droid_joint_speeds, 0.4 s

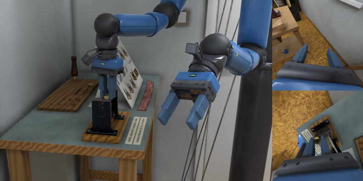R joints -39 40 56 0 -96 169, 531 145 162, -1 0 -100, 76 -65 0, 22. L joints 42 -9 119 0 -55 167, 432 532 231, 61 55 -57, 55 -81 -18, 66. Torso joints 845. Base. Camera 660 1135 514, -21 -92 -32, -98 22 1

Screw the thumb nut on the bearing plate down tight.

[0.00, 0.00, 0.01, 0.00, 0.00, 0.00, 0.65, 0.00, 0.00, 0.00, 0.00, 0.00, 0.00, 0.30, 0.000, 0.000, 0.000, 0.000]
